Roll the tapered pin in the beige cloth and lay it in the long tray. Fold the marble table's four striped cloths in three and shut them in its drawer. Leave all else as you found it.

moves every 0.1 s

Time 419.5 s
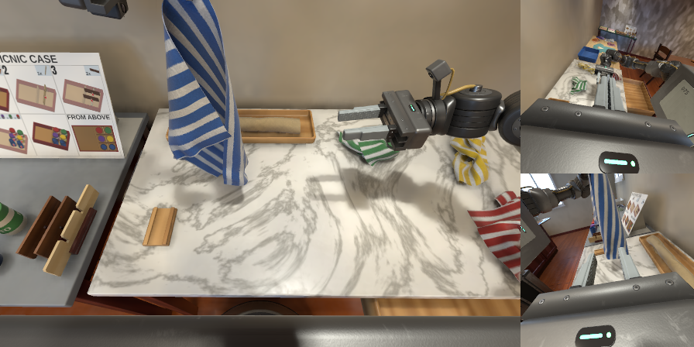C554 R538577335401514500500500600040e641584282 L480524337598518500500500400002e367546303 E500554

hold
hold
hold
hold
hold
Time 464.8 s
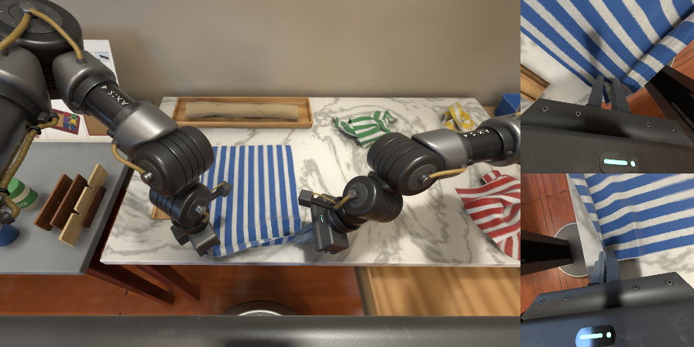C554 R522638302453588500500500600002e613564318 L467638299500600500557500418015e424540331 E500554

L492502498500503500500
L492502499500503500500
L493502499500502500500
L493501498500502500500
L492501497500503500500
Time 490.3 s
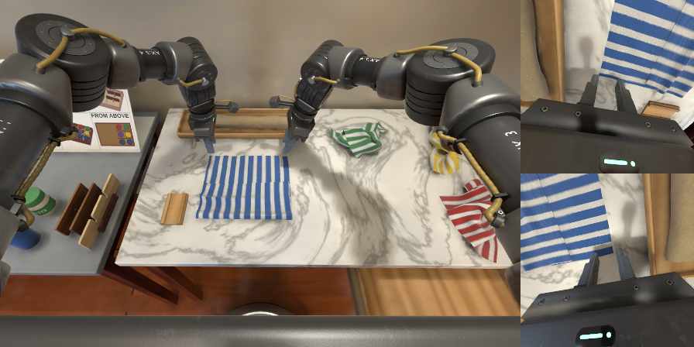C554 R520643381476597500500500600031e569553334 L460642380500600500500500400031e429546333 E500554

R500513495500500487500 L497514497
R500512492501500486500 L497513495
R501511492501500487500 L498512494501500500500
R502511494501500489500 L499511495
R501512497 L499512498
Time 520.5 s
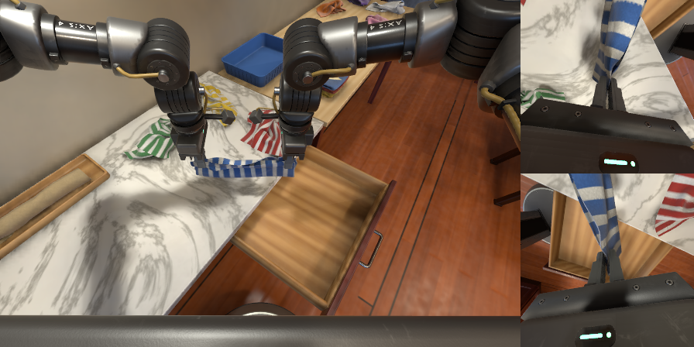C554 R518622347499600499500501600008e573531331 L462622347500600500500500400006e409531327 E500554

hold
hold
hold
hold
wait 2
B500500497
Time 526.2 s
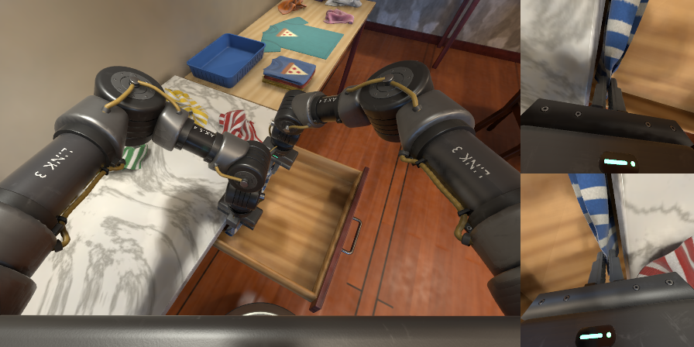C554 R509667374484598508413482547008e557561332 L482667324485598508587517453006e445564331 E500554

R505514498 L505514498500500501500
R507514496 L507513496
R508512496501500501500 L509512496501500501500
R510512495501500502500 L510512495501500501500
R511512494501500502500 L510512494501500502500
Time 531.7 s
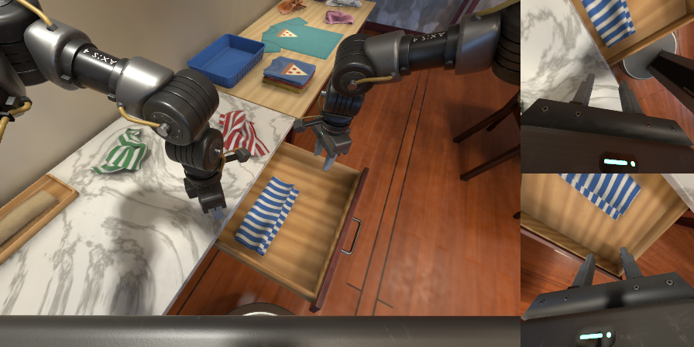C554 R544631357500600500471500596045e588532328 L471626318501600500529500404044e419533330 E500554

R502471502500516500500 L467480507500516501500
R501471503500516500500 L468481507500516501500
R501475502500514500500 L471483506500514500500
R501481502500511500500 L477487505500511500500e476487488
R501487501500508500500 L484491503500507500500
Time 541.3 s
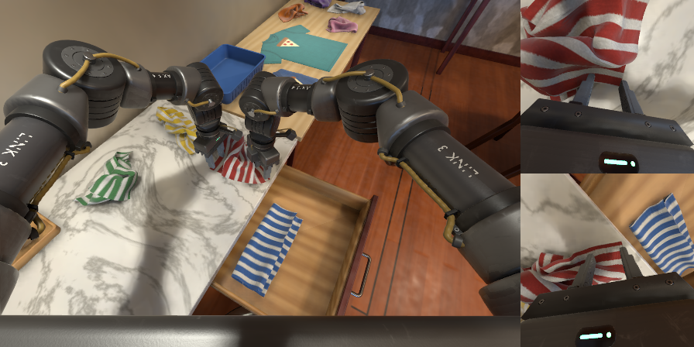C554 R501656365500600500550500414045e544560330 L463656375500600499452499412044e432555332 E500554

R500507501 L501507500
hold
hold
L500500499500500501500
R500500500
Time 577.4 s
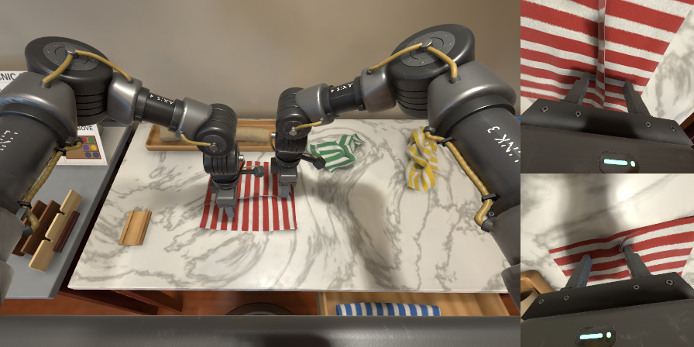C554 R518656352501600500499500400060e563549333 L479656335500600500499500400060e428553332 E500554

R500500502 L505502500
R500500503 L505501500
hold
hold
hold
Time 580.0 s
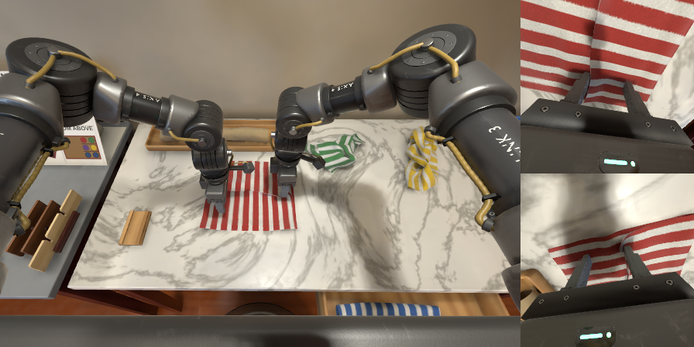C554 R517656351500600500499500400060e563549333 L471657338500600500498500400060e421553331 E500554

R500499499 L495500501
R500499499 L495500502
L495499503
R499500499 L496499503
R498499499 L497499503
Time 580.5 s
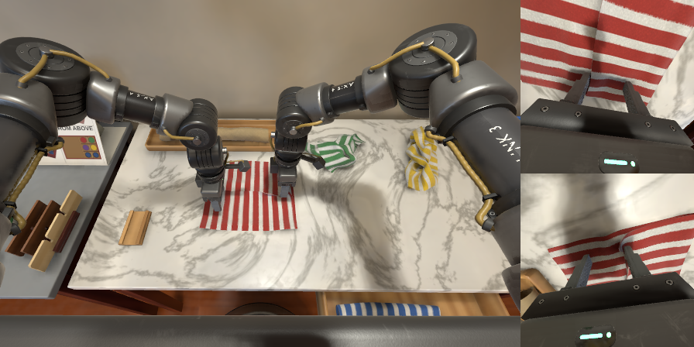C554 R517656351500600500499500400060e563549333 L469657340500600500498500400060e419553331 E500554

L497499504
R499498500 L498499505
R499498499 L499499506
R498498499 L500498506
L499498505
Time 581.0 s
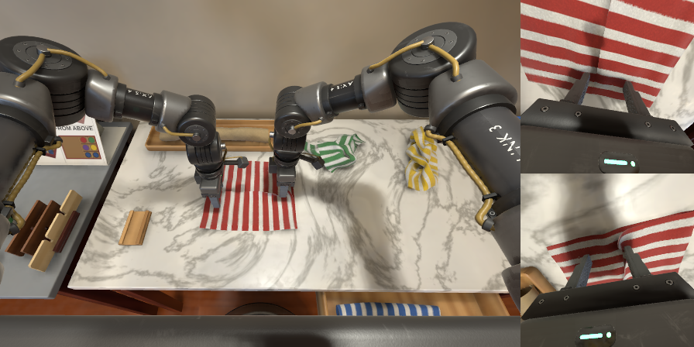C554 R517655351500600500499500400060e563549333 L468656342500600500498500400060e419552331 E500554

R499498500 L499498505e503495501
R499498500 L499498505
R498498500 L500498505
L499499505
R499499501 L499499506
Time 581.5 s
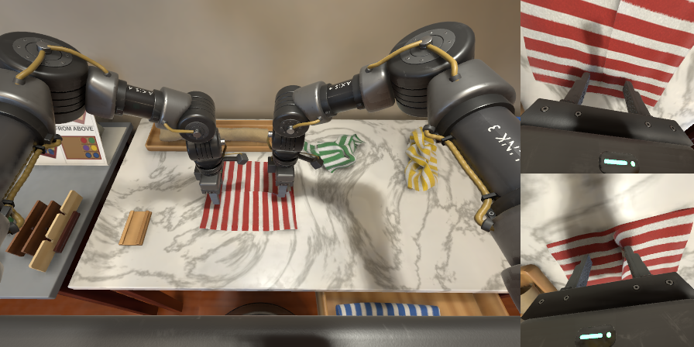C554 R516655351500600500499500400060e562549333 L467656345500600500498500400060e419551331 E500554

R499499502 L500499507
R500500503 L500499508
R500500504 L500500508
R500501504 L500500508
R500501504 L501500507
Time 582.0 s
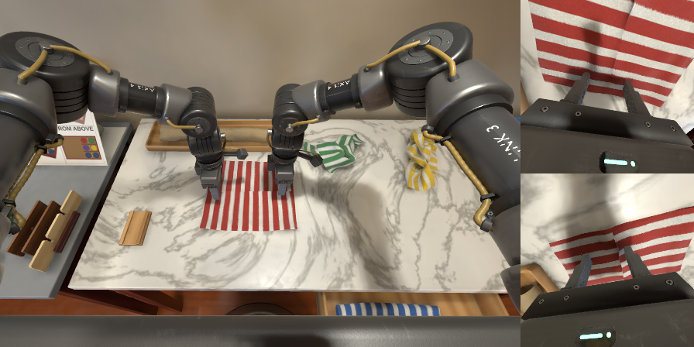C554 R516655353500600500499500400060e561549333 L467655349500600500498500400060e420551331 E500554

R500501503 L501500508
R500500504 L500500508
R500501504 L500500507
R500502503 L500501506
R500503502 L500503504
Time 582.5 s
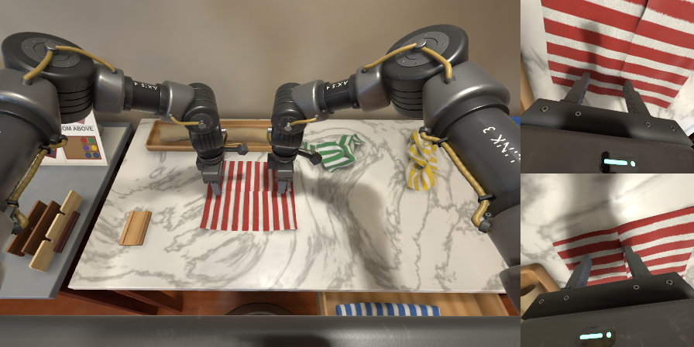C554 R516655354500600500499500400060e561549333 L467656353500600500498500400060e422551331 E500554

R500504501 L500504503
R500506501 L500505502
R500506501 L500505501
hold
L500501500
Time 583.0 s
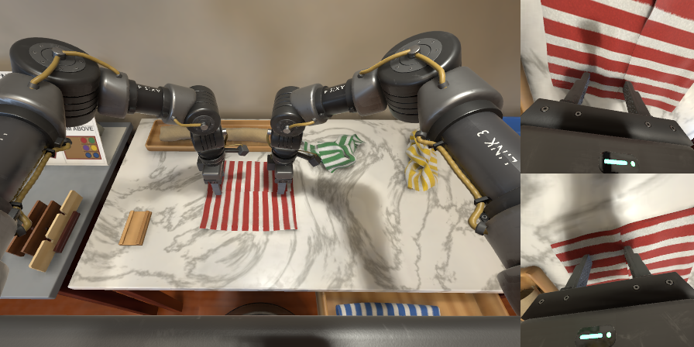C554 R515658355500600500499500400060e560551333 L467658354500600500498500400060e422553331 E500554

hold
hold
R501494502500500500494 L499493502500500500493
R503488505500500500486e501487501 L498487506500500500486
R504484510e501484501 L496484511
R506485513e502489500 L495486515
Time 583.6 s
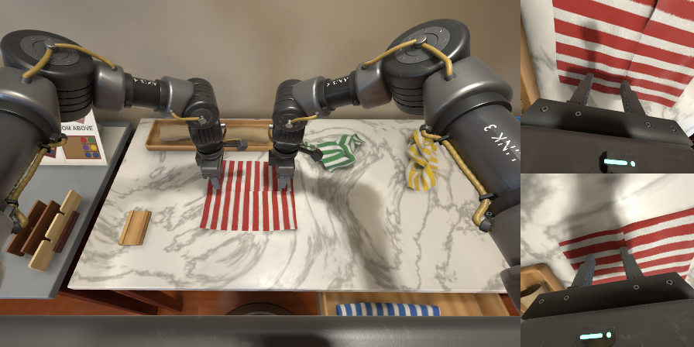C554 R516654356500600500499500400046e560547333 L467654356500600500498500400049e422550331 E500554

R508490520 L494490521
R510498524 L493498525
R510502525e498510500 L493501528
R510503523e499513500 L494503526
R507506516 L495506518
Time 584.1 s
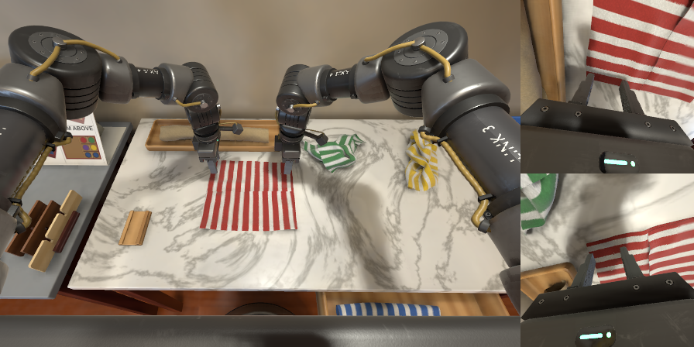C554 R521652369500600500499500400046e560549332 L463652369500600500498500400046e425550332 E500554

R504510509 L497510510
R502513503 L499513504
R500513501 L499513501
R499508500 L500508500
L500503500
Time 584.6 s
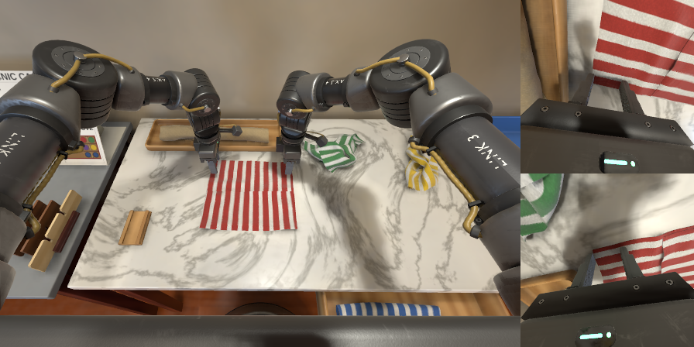C554 R522657371500600500499500400046e558554332 L462657372500600500498500400046e428554332 E500554

hold
hold
hold
R500502500 L500501500
R501504500 L500503500
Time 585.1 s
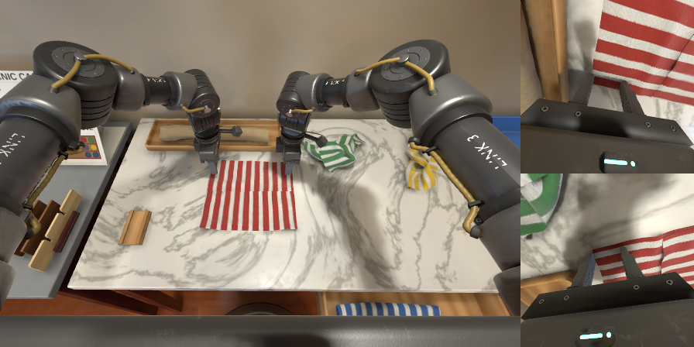C554 R522657371500600500499500400046e558554332 L462657372500600500498500400046e428555332 E500554

R500505500 L500505500
R500505500 L500505500
R500504500 L500504499
R500504500
hold
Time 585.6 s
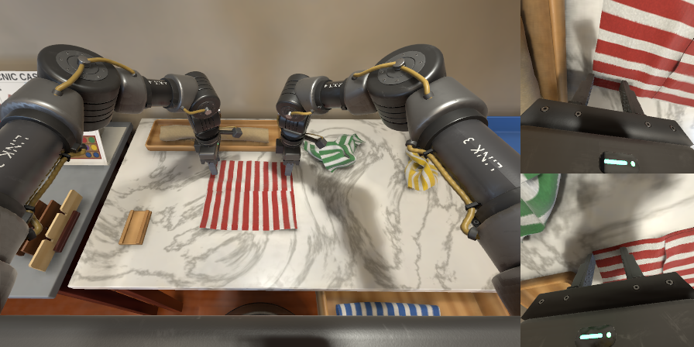C554 R522659372500600500499500400046e557556333 L462659372500600500498500400046e428556332 E500554

L500503500
hold
R500503500
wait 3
R500503499500500500497 L500503499500500500496
R500503498
R501503498500500500496 L500502498500500500493
R500503498 L500503498
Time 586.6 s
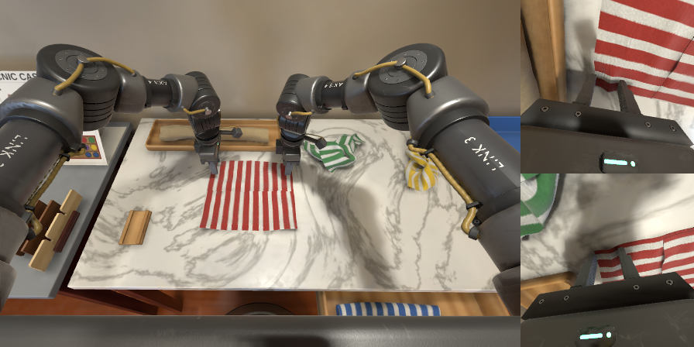C554 R522659371500600500499500400039e558555333 L462658372500600500498500400039e428556332 E500554

R500503498500500500496 L500503498500500500496
R500503497 L500503497
R500503497500500500497 L500502497500500500497
R500503497
R500502497500500500496 L499503498500500500496
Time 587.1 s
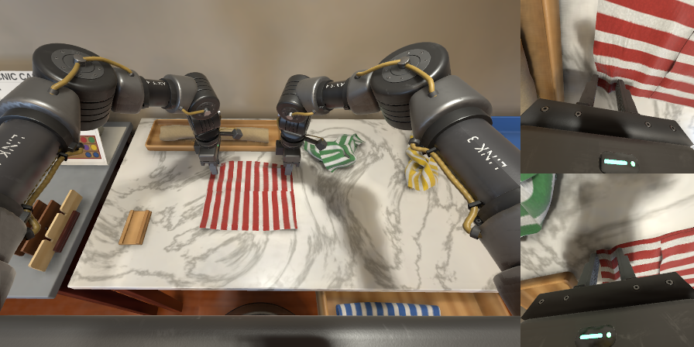C554 R522659370500600500499500400032e559555333 L462658371500600500498500400032e427555332 E500554

R500503497
R500503498500500500497 L499503497500500500496
R500503497 L500503497
R500503498499500500496 L500503497499500500497
R501503498
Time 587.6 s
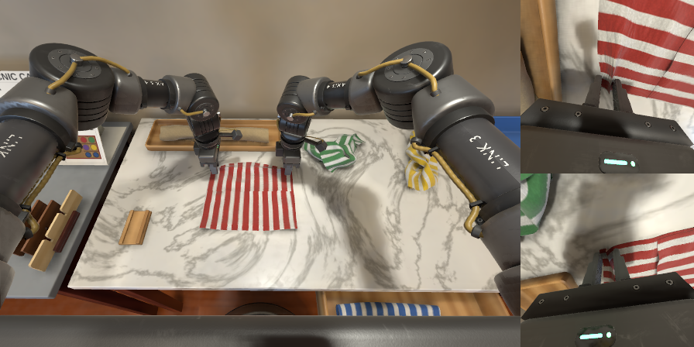C554 R522659369500600500499500400020e560555333 L462658370500600500498500400021e426555332 E500554

R501503498500501500497 L500503498500500500496
R501503497 L500503497
R500503497500500500496 L500503497500500500497
R500503497 L500502497
R500503497500500500493 L500502497500500500493
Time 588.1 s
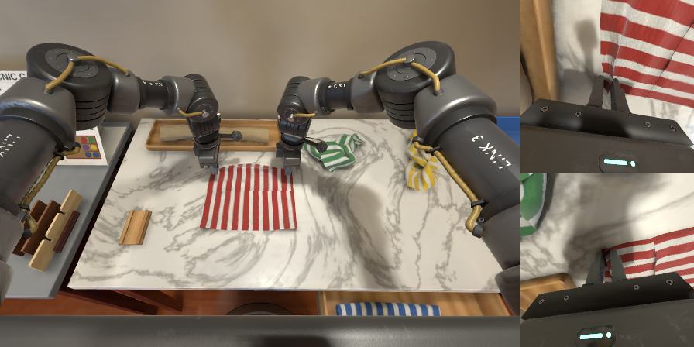C554 R522659368500600501498501400013e560555333 L462658368500600500498500400014e425555332 E500554

R500503495499500500493 L500503495500500500493
R501503496500500500495 L500503496500500500495
L499502497
hold
R500503499499500500500 L500503499
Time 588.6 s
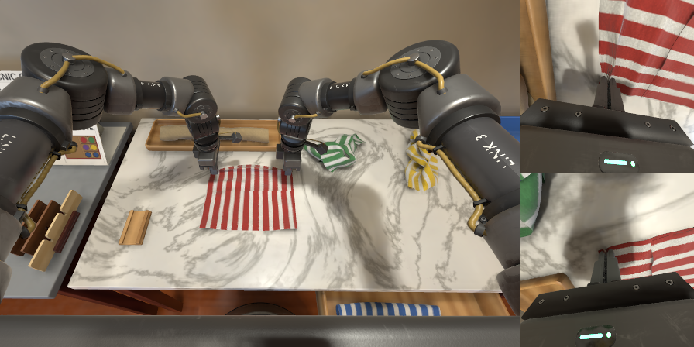C554 R522659366500600501498501400002e562554333 L462658367500600501499501400003e424555332 E500554

L500503500
hold
hold
hold
R500497497498500500500 L500497497498500500500
R499491494497500500500 L500491495496500500500
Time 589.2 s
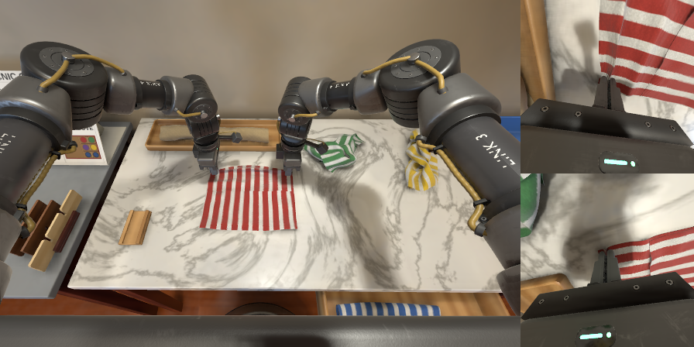C554 R522658365500600499498499400002e562554333 L462658366500600499499499400003e424555332 E500554

R499485493496500500500 L500485494496500500500
R499483491495500500500 L500483493496500500500
R499483490495500500500 L501484490495500500500
R500485488496500500500 L501486488495500500500
R500488485495499500500 L500487485495500500500
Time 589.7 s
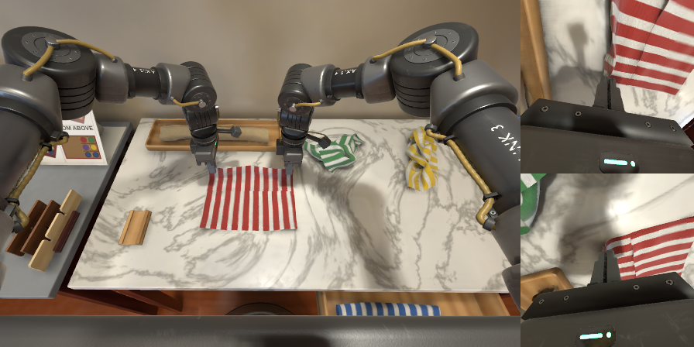C554 R522649360500600492498492400002e563549333 L463650361500600491499491400003e423550332 E500554

R500489482495500500500 L500488482495500501500
R499489481495500500500 L500489481495500501500
R499490480495500500500 L499490481495500500500
R500493480495500500500 L499493481495500500500
R500496481495500500500 L500497480495500500500
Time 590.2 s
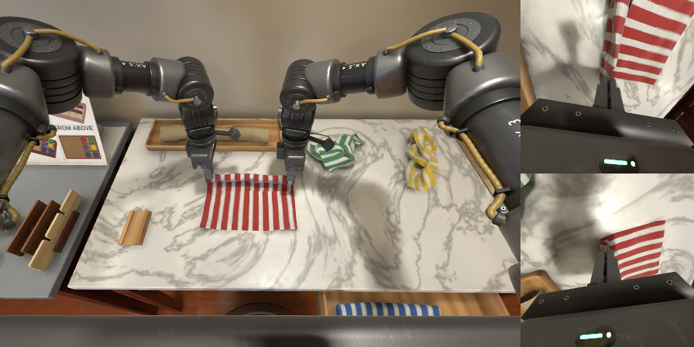C554 R522645350500599483499483401002e567545333 L462645351499599483499483401003e420546331 E500554

R500500481495500500500e502498500 L500500481495500500500e497498499
R500503481494500500500 L500502481494500500500
R500505481494500500500 L500504481494500500500
R500506482495500500500 L499507481495500500500
R499507484496500500500 L499508484495500500500
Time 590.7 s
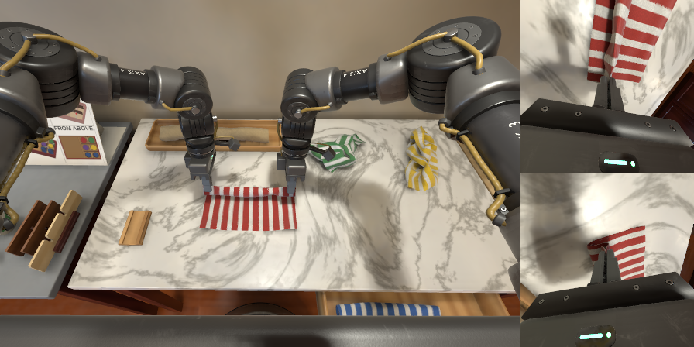C554 R522646341500597475499475403002e568547333 L462646342499597475499475403003e418548331 E500554

R499508486496500500500 L500508486495500500500
R500509488496500500500 L500509488496500500500
R501510489496500500500 L500510489497500500500
R500511490496500500500 L500510491497500500500
R500511491497500500510 L500511492497500500510
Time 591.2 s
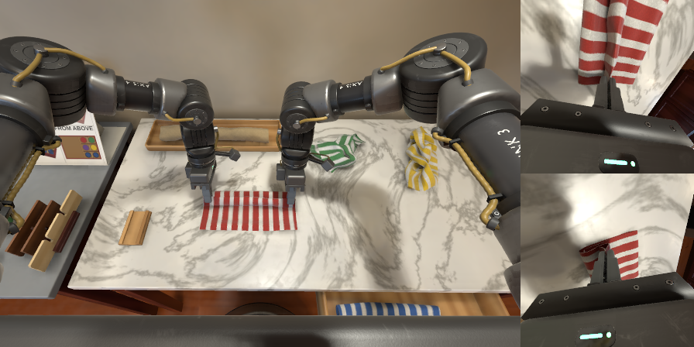C554 R521651335500595468499468405002e568552333 L462651336499595468499468405003e418552331 E500554

R500509494499500500505 L500510494499500500505
R500508498501500500517 L500508497502500500517
R500506502505500500500 L500505501505500500500
R500505505508500500529 L500504505508500500532
R500503506510500500500 L500504507510500500500
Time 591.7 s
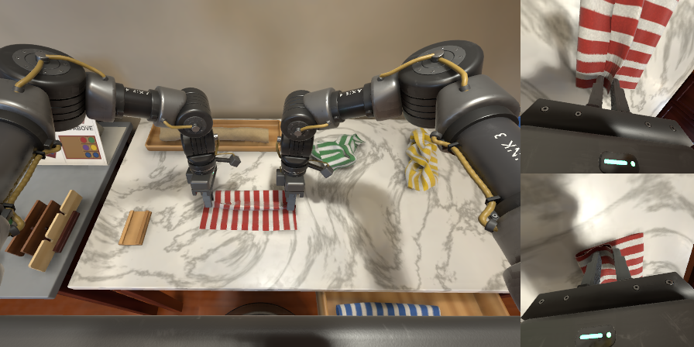C554 R521656335500597475499475403030e569554333 L462656336499597475499475403021e417555330 E500554

R500503507510500500500 L500504506509500500500
R500502505506500500500 L500502504506500499500
hold
hold
hold
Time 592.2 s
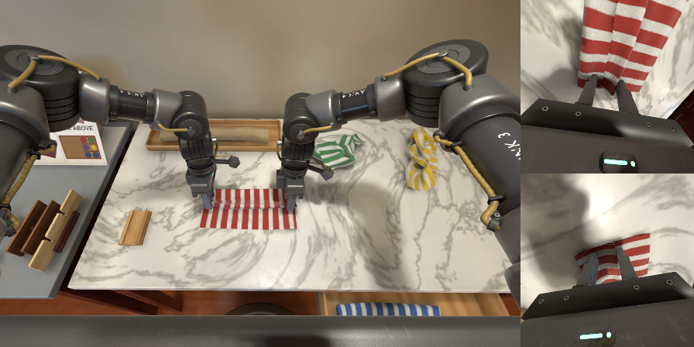C554 R522656336500598482499482402034e570554333 L462656337500598482499482402034e414555330 E500554

R500500498 L500500498
R500499496501500500500 L500500496500500501500
R500499496 L500500496
R500499496 L501499496
R500499496 L501499496
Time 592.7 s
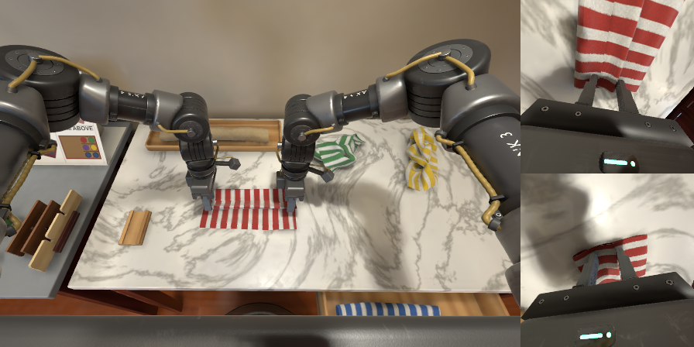C554 R521656335500599483498483401034e570554333 L462656336499598482499482402035e414555330 E500554

R500499495499500501500 L500499496499500500500
R500498495 L500498495
R500498495498500500500 L500498495499500500500
R500498496 L500498495499500500500
R500498495498500500500 L500498495498500500500
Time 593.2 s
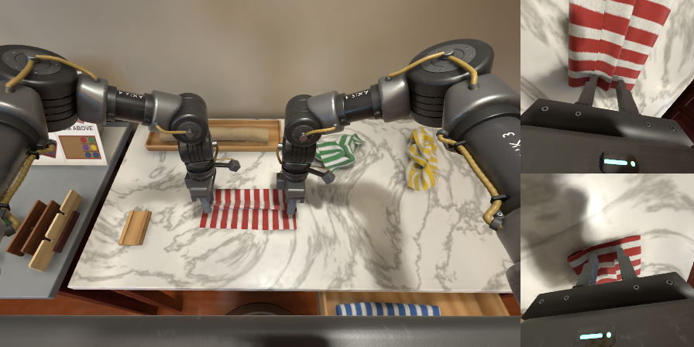C554 R521655332500598481499481402034e571554332 L462655333499598480499480402035e414555330 E500554

R500498495 L500498495
R500498495499500500500 L500498495499500500500
R500498495499500500500 L500497495498500500500
R500497494498500500500 L500497495e500497500
R500497494 L499498494499500500500e499497500
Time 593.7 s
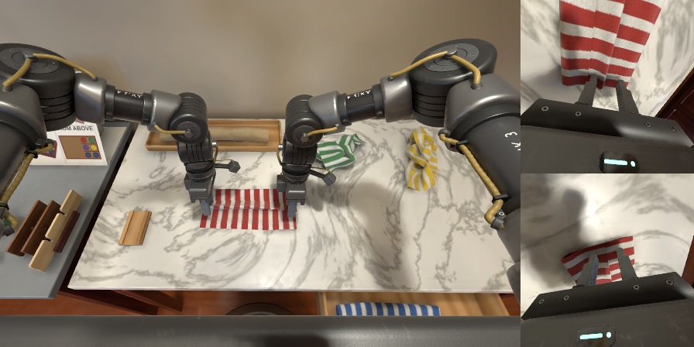C554 R521654330500598478499478402034e572553332 L462654331499598478499478402035e413554330 E500554

R500498494499500500500 L499498494499500500500e500497501
R500498494499500500500 L500498494498500500500
R499498495 L501497495
R499499497499500500500
L500499499
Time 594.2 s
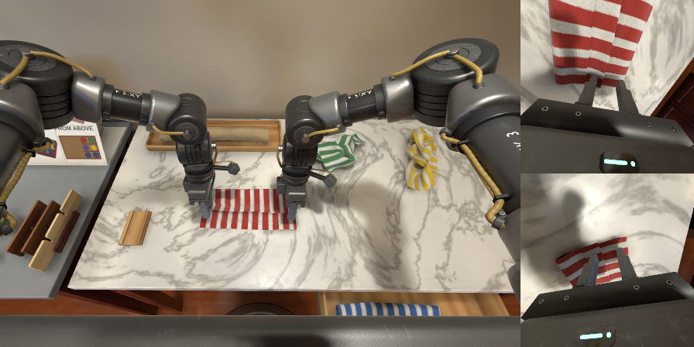C554 R521653327500597476499476403034e572553332 L462653328499597476499476403035e413553330 E500554

hold
hold
hold
hold
R498500499504500500520e498494500 L501500500504500500519
R496500500508500500540e498494500 L503501500508500499540
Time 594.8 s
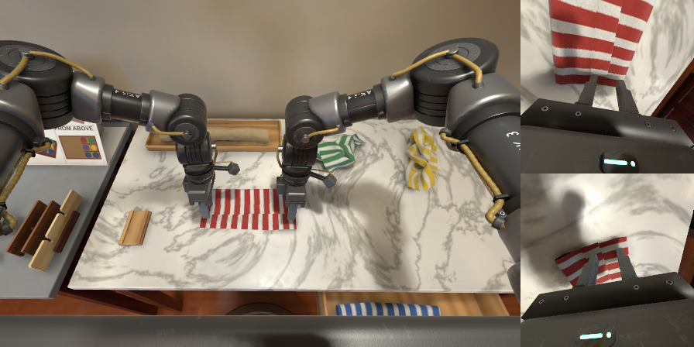C554 R521654327499598478499478402034e572553332 L462654328499598478499478402035e413553330 E500554

R496500500511500500540 L503501499511500499500
R495500500511500500540 L503500499512500500540
R495500500511500500540 L504500500511500500540
R496502500510500500534 L504501500510500499540
R498503500507500500500 L502503500506500499540
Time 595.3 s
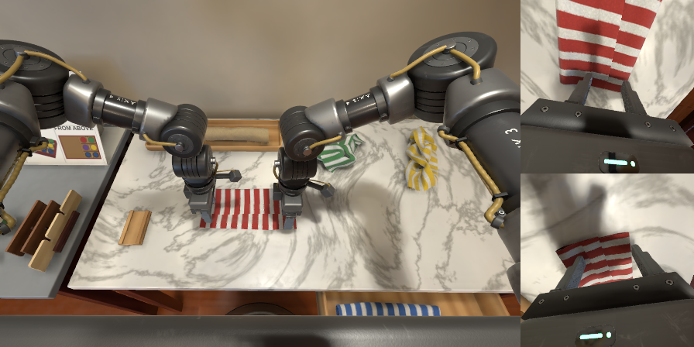C554 R519653327499600496499496400084e570551333 L464654328500600496499496400053e412553330 E500554

R499503500 L500504500503500500536
R500505500 L500505500
R500506500 L500505500
R500506500 L500506500
R500505499 L500506499
